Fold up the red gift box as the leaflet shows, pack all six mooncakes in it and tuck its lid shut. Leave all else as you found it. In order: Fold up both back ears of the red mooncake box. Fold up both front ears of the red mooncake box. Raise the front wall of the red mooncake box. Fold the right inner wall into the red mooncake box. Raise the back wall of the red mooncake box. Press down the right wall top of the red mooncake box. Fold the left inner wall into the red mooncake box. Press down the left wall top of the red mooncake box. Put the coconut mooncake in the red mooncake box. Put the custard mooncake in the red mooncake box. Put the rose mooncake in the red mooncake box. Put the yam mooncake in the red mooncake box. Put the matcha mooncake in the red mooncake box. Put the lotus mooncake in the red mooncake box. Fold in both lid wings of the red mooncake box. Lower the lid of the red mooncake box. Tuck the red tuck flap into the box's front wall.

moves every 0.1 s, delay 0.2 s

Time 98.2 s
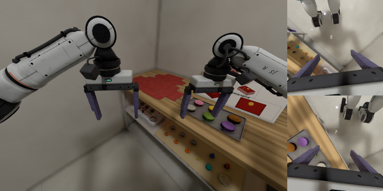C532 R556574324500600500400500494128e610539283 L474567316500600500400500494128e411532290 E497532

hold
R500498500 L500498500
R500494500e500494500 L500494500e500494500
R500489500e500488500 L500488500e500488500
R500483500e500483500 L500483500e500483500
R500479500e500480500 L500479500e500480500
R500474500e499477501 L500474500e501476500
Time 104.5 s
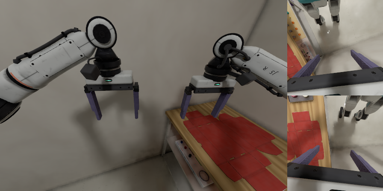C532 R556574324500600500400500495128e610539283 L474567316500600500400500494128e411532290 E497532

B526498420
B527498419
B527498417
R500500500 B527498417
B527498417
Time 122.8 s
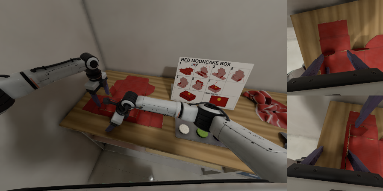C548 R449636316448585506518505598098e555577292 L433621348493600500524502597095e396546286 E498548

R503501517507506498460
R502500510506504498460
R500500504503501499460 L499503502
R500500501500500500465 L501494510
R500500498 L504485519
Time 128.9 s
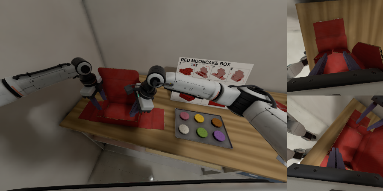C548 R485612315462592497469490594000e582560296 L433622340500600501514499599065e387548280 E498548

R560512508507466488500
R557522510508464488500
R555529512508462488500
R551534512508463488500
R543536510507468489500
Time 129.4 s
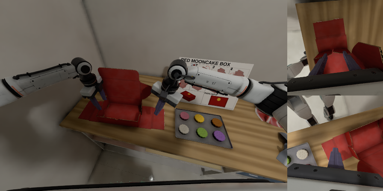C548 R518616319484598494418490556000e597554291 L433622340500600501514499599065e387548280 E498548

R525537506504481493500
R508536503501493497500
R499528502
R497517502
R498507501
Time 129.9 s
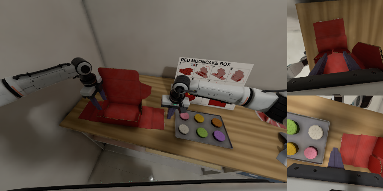C548 R537635323500600499401500514000e601557287 L433622340500600501514499599065e387548280 E498548

hold
hold
hold
R499501500500500500500
R497501501
R494501501
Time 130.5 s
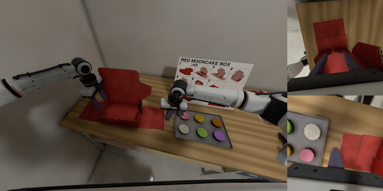C548 R536639323500600500401500514000e600559287 L433622340500600501514499599065e387548280 E498548

R491501502
R491501502
R493498502
R495492501
R495485501501500504500
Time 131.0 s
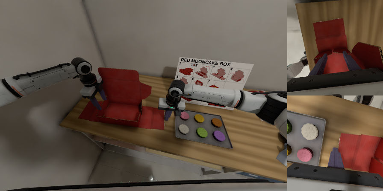C548 R533639323500600500401500514000e598559288 L433622340500600501514499599065e387548280 E498548

R493480502501500510500
R488479502502500517500
R482480503503500522500
R474484505503500521500
R466491507502500517500
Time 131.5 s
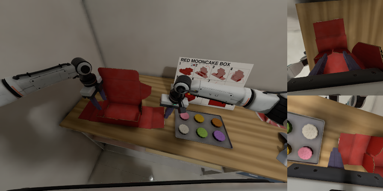C548 R531632323488599502402488514000e604557285 L432622340500600501514499599065e387548280 E498548

R465504507
R475517506500500500500
R485523504499500491500
R493523502498500483500
R497520501497500479500
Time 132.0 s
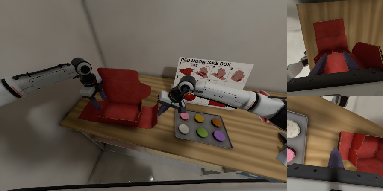C548 R518630326467594504407467513000e604561284 L432622340500600501514499599065e387548280 E498548

R500524501497500479500
R501526500497500484500
R500526500498500491500
R499526501
R498526501
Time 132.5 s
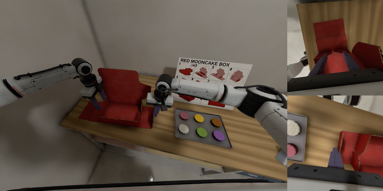C548 R516633327496600501401496514000e586559296 L432622340500600502514499599065e387548281 E498548

R498523501499500501500
R498518501500500508500
R496510501501500515520
R492500502502500521500
R487489504502500524540
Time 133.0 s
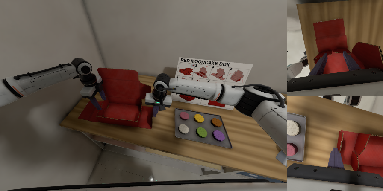C548 R515633327494600502401494514000e587559295 L432622340499600501514499599065e387548281 E498548

R481478505503500524540
R476472507502500519540
R478475507501500510540
R476480508
R472487508
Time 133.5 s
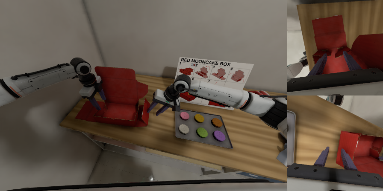C548 R510626327459591506410459513059e602561285 L432622340499600502513498599066e386547279 E498548

R471496508500500500496
R474504506500500499500
R479509505500500499490
R484510504499500499500
R490509503
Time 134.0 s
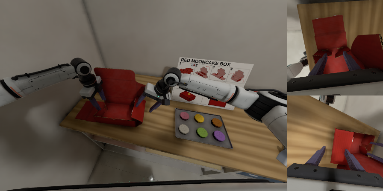C548 R498619330457590506411456512080e592561292 L432622339499600502513498599065e386548279 E498548

hold
hold
hold
hold
hold
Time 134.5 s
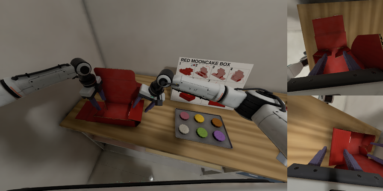C548 R492622331458590505410457512069e587562294 L432622339499600502513498599065e386548279 E498548

R498501501500500499487
R497501501500499499500
R496501501
R495502501
R491503502499500494500
R487503503498500489500
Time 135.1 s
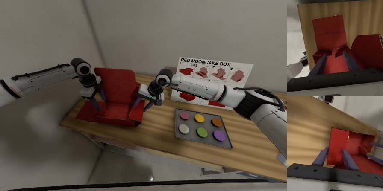C548 R491622331458591505410458511056e586562294 L432622339499600502513498599065e386548279 E498548

R486502503498500489500
R489502503499500492500
R491503503499500493500
R491503503499500493500
R493504502499500490500
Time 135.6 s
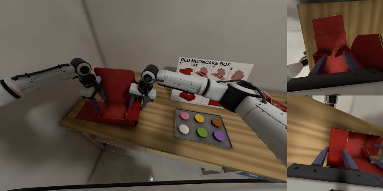C548 R485623332473596503405473512057e573558299 L432622340499600502513498599065e386548279 E498548

R495505502499500487497
R496505502498500486500
R497506502498500487491
R499510501499500492500
R500516501500500497485
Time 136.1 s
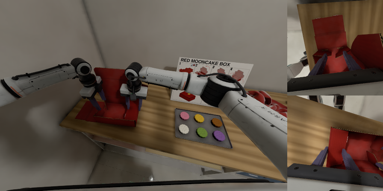C548 R483624332495600500401495513057e557554302 L432622340499600502513498599066e386548279 E498548

R502519501
R502521500500500499500
R505520500498500490500
R508517500497500482460
R510510500498500486500
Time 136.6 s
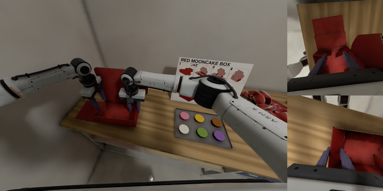C548 R485631332503600500401503513041e551555301 L432622340499600502513498599066e386548279 E498548

R508508500
R507508500
R506508500500500498500
hold
hold
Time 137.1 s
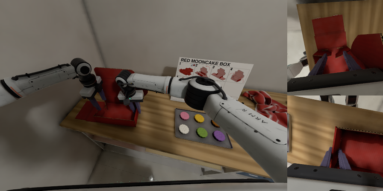C548 R488633332516599498402517512025e542555300 L432622340499600502513498599066e386548279 E498548

hold
hold
hold
hold
hold
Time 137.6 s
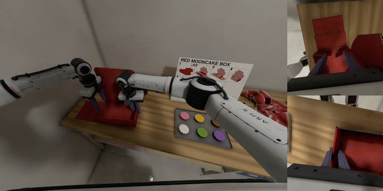C548 R488633332516599498402516512022e543555300 L432622340499600502513498599066e386548279 E498548

hold
hold
hold
hold
hold
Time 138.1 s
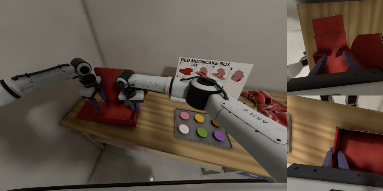C548 R488633332516599498402516513019e544555300 L432622340499600502513498599066e386548279 E498548

hold
hold
hold
hold
hold
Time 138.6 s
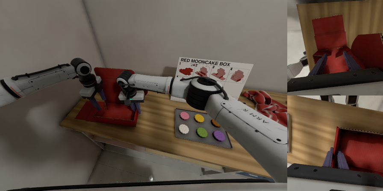C548 R489633332516599498402516513017e544555300 L432622340499600502513498599066e386548279 E498548

hold
hold
hold
hold
hold
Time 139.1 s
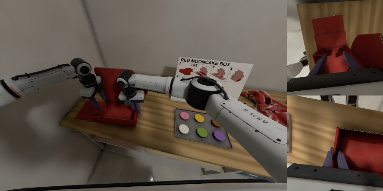C548 R489633332516599498402516513016e544555300 L432622340499600502513498599066e386548279 E498548

R500505501499500498500 L501515492494501500460
R499506501500500503500 L503498492494501500460
R499506501500500507500 L509480489495499498460
R501506501500500504500 L526474486498489491500
R502505500500500500500 L542479480501477483460e486498487
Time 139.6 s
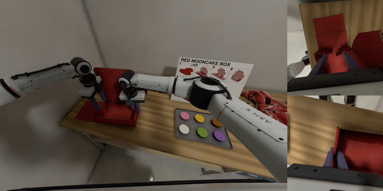C548 R488633332511599499401511512013e547555300 L433620337500600499513501599058e387547279 E498548

L551489475502470478474e481503480
L556492474502468477500
L557493474502468477500
L556495476502468477500
L554502483502472479500
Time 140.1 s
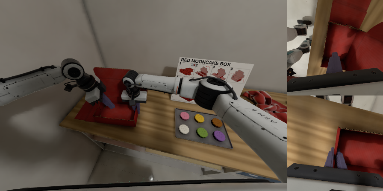C548 R488633332505600500401505512010e552556301 L458611325531595510467501594000e380547272 E498548

L550508489501477482500
L542511493501483486500
L531511495501488489500
L517510498500493494500
L507508500
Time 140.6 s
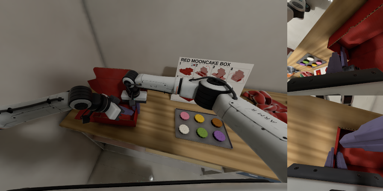C548 R488633332505600500401505512010e552556301 L483614318550581531432515572000e379558268 E498548

L501506501
hold
hold
hold
R502505500499501496506 L499505499
L498510499e498501498
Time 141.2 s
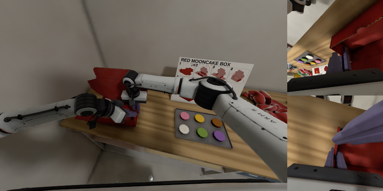C548 R488634332505600500401505512010e552556301 L486616318552579533430517569000e381562268 E498548

L497512498e498501497
L496514498
L495518497
R502505500500500498506 L494521496
L494522496
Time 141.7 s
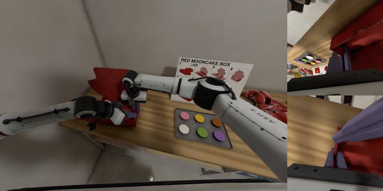C548 R488634332507600499401507512011e550556301 L486618317553578534430517570000e380562267 E498548

hold
hold
L493524495
L492527494
hold
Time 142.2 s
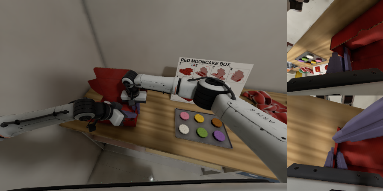C548 R488634332507600499401507512012e550556301 L486618317555576536431517570000e380563266 E498548

hold
hold
R502507500 L492529494
R502509500 L492530494
R502511500 L491531493
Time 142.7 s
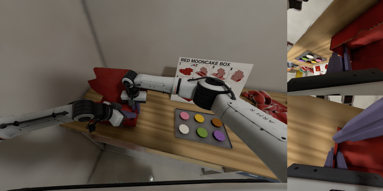C548 R488634332507600500401507512012e550556301 L486618317556575536431517570000e379563265 E498548

R502513500 L491532493
R502513500498500498506 L491533493
hold
R502509500499501497500
hold
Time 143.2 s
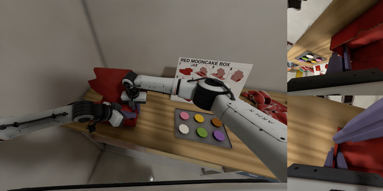C548 R488635333506600500401506512012e550557301 L486618318556574537431517571000e379563265 E498548

hold
R502509500499500498500
hold
hold
R502508500
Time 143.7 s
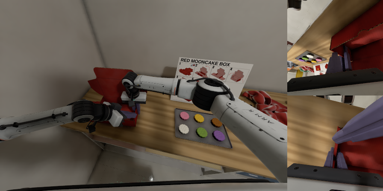C548 R488635333507600500401507512012e550557301 L486618318556574537431517571000e378563265 E498548

hold
hold
R502507500499500498507 L492527495
R502506500 L494521496
R502504500499501498507 L496515498
R502503500 L497508499
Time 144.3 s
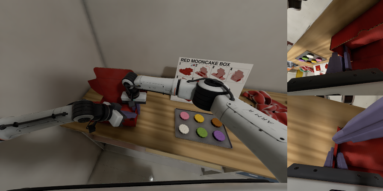C548 R488636332507600500401507512013e550557301 L486618318556574537431517571000e379563265 E498548

L499502501
R502502500 L500497502
L501496502
hold
hold
